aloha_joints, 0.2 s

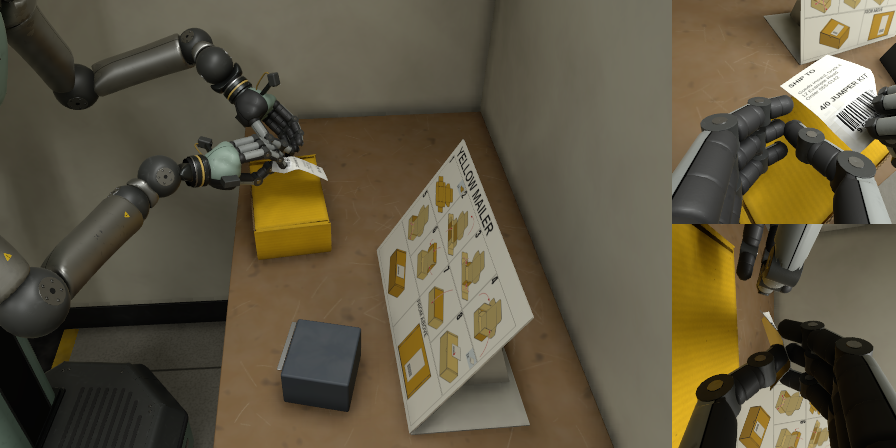R joints 35 11 -88 94 40 -35 32, 561 182 172, 82 52 -21, 19 9 98, 0, tips 0 -5 144, 23 5 145, 0 8 147, -23 1 143. L joints 0 24 15 108 -64 -28 138, 582 266 147, 69 -45 -56, -45 -88 16, 0, tips 0 9 145, 23 -2 146, 0 -6 148, -23 -2 146. Torso joints 816. Base. Camera 741 -887 942, -4 75 -66, 100 4 -2
[-0.005, 0.418, 0.260, 1.878, -1.115, -0.482, 2.415, 0.00, 0.000, 0.009, 0.145, 0.023, -0.002, 0.146, 0.000, -0.006, 0.148, -0.023, -0.002, 0.146, 0.607, 0.200, -1.530, 1.639, 0.704, -0.605, 0.554, 0.00, 0.000, -0.005, 0.144, 0.023, 0.005, 0.145, 0.000, 0.008, 0.147, -0.023, 0.001, 0.143, 0.816, 0.000, 0.000, 0.000]

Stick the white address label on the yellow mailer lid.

[0.035, 0.420, 0.239, 1.857, -1.147, -0.501, 2.482, 0.00, 0.000, 0.006, 0.143, 0.023, -0.001, 0.145, 0.000, -0.003, 0.146, -0.023, -0.002, 0.145, 0.590, 0.201, -1.524, 1.617, 0.681, -0.596, 0.576, 0.00, 0.000, 0.005, 0.139, 0.023, 0.003, 0.145, 0.000, -0.004, 0.142, -0.023, 0.001, 0.144, 0.816, 0.000, 0.000, 0.000]
